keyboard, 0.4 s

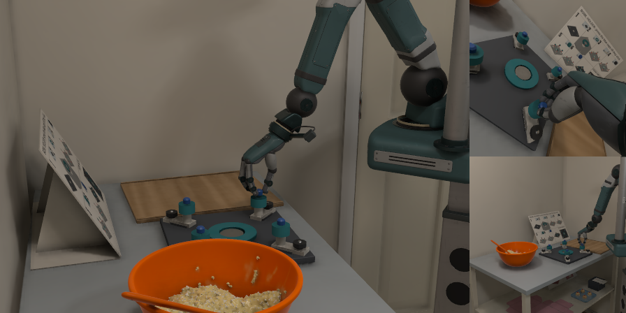R 59 510 1441, 2 100 0, -97 2 -24, 11, tips 15 32 124, 24 58 126, 6 59 125. Base. Camera 606, 0 28 96, 100 0 0

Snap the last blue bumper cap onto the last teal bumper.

> f4 x11
